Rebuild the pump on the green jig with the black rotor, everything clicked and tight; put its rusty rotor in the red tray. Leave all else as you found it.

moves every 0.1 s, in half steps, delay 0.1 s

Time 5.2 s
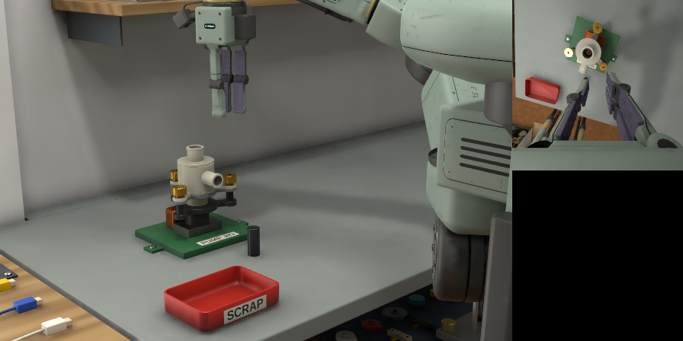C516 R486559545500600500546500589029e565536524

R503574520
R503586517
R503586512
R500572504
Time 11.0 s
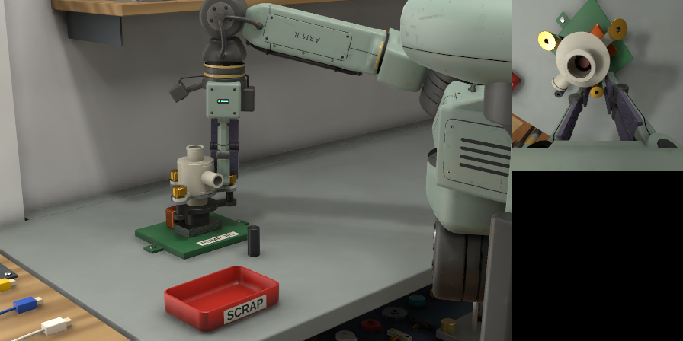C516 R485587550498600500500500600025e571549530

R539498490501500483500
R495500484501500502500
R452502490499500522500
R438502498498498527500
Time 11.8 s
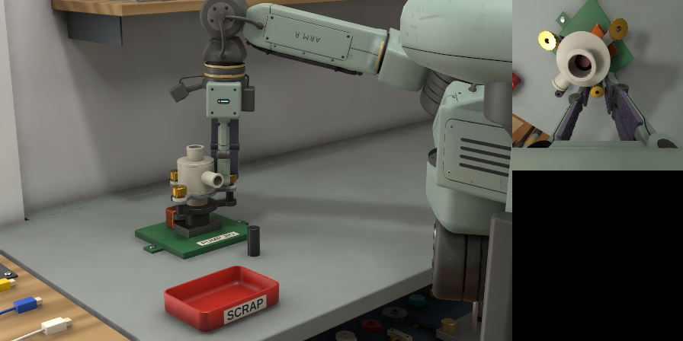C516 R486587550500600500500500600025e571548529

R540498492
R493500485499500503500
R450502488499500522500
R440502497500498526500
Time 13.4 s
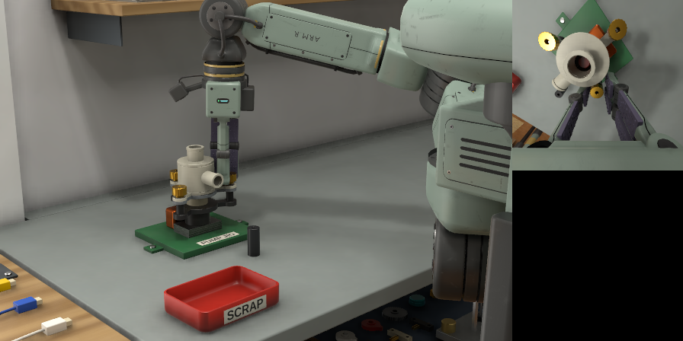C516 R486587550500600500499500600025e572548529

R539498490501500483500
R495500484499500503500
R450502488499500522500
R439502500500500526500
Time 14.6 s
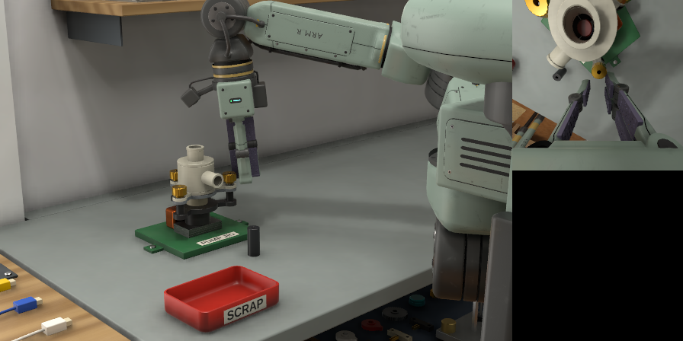C516 R493586549509600501500499600025e573546529

R472502503500500512500
R491500501
hold
hold
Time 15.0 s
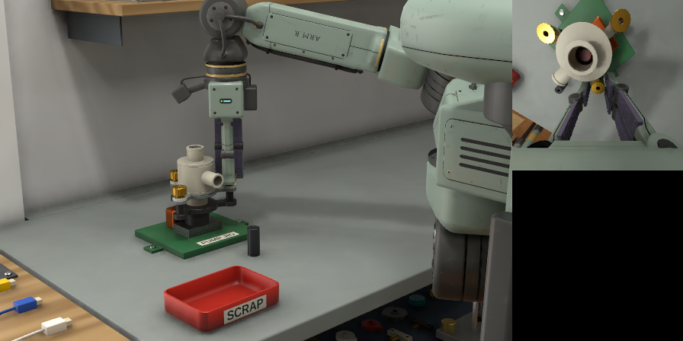C516 R487587549500600500500500600024e572548529

hold
R492500495499500506500
R484500493498500508500
R487500501500500507500
R497500511500498500500
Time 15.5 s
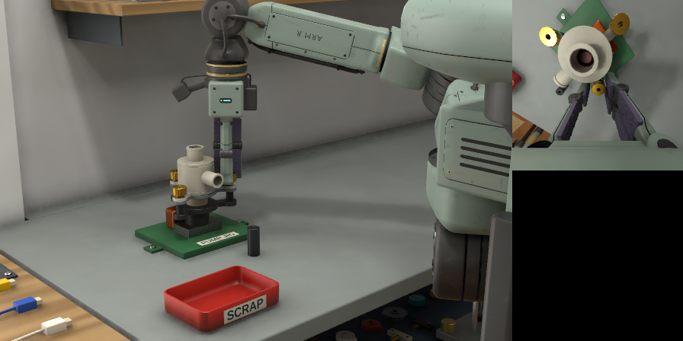C516 R486586549497600500500500600025e572549530

R531500512501500486500
R560498505499500472500
R553498495500500477500
R520500487499500491500
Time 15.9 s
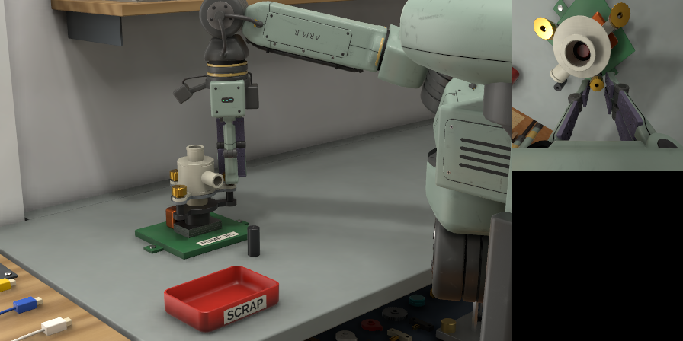C516 R490586550505600500500500600025e572547529

R470502486500500512500
R440502495500500526500
R447500502500498523500
R480500510501498509500
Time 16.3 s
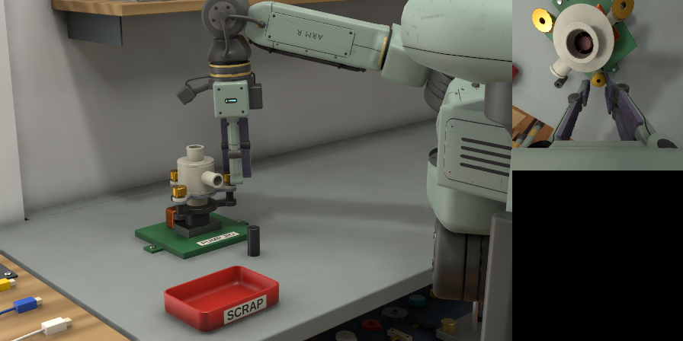C516 R488586549501600500500500600025e572548529

R526498512500500488500
R558498506499502472500
R552498496500500477500
R518500484500500493500
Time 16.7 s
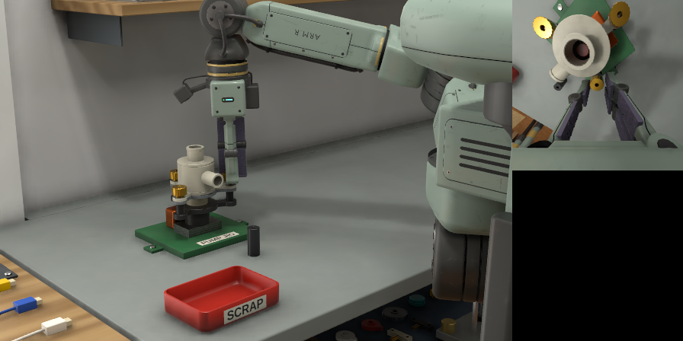C516 R490586550506600500500500600025e572547529

R470502486501500513500
R440500495500500526500
R447500502498498523500
R479500511
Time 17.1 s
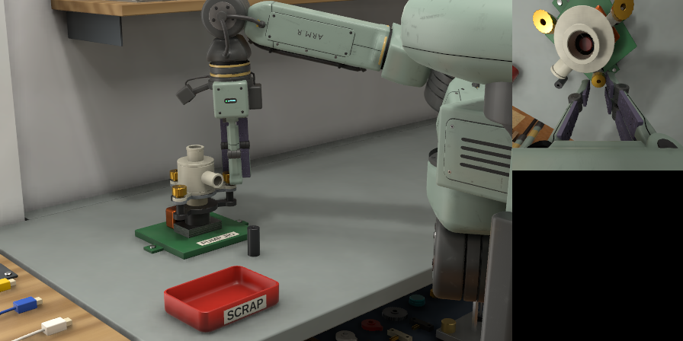C516 R487586549501600501501499600025e572548529

R504500507500500500500
R516500499500500493500
hold
R505500497
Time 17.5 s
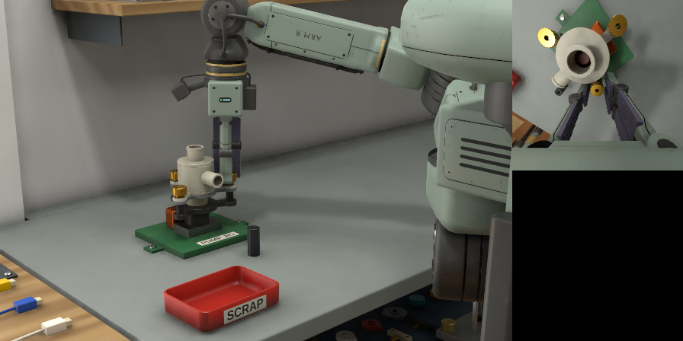C516 R486586549499600500500500600024e572549529

hold
R500500500500500500488
hold
hold
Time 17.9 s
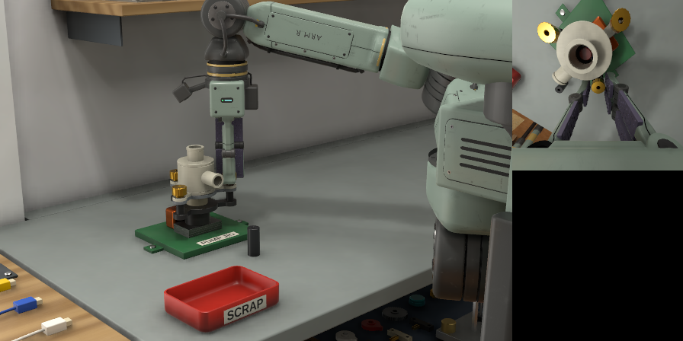C516 R487586549500600500500500600024e572548529

hold
hold
hold
hold
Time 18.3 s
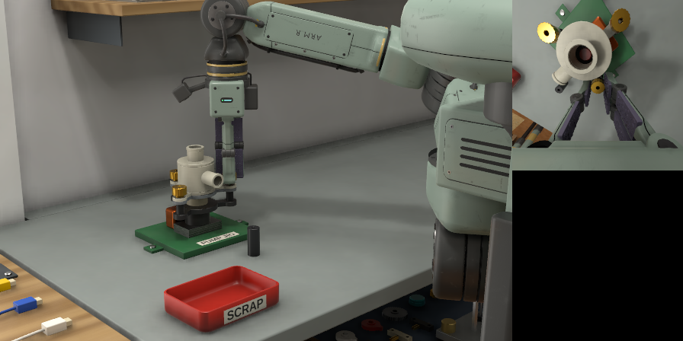C516 R487586549500600500500500600020e572548529

hold
R500500500500500500490
R500498500
R500496500
hold
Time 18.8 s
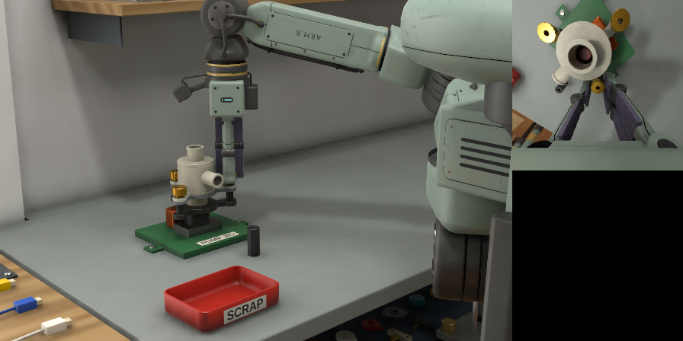C516 R487586549500600500500500600020e572548529

hold
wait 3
R500480500
R504462502
R514466510
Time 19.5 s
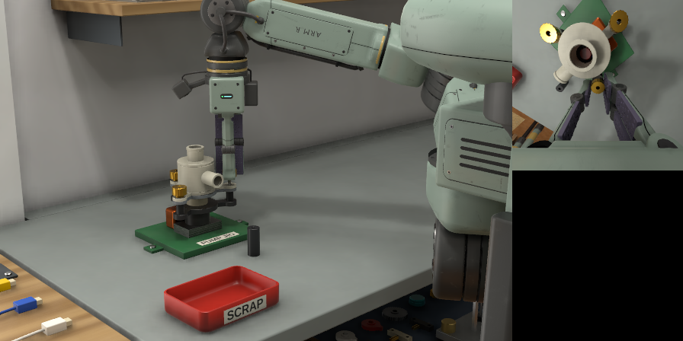C516 R487583549500600500500500600020e572548529

R526492524
R539530540
R547562546
R548584543
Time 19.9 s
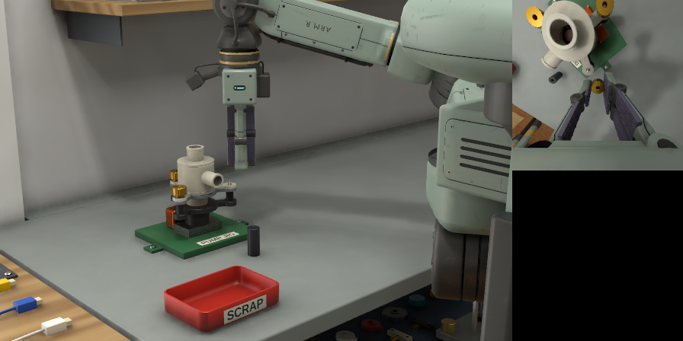C516 R493584555500600500500500600020e574547529

R543588539
R532580529
R522564520
R511546510
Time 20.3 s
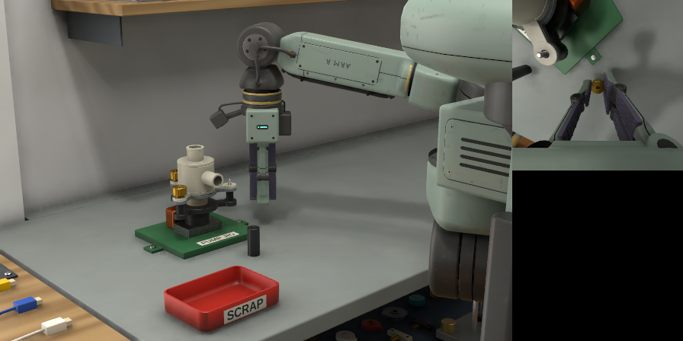C516 R501601562500600500500500600020e583557530

R505532504
R500520500
R500512500
R500508500
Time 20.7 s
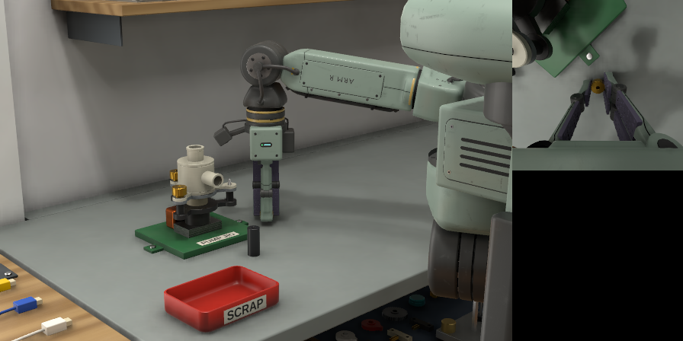C516 R502607563500600500500500600020e585560530

R500506500500500500511
hold
hold
hold
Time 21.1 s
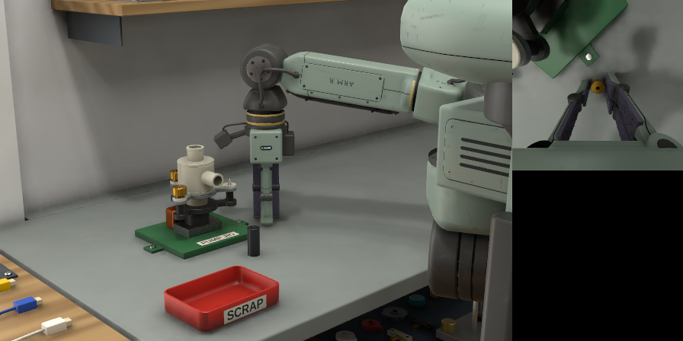C516 R502608563500600500500500600030e585561531

hold
hold
R500478500
R499454498
R491426494500494500500
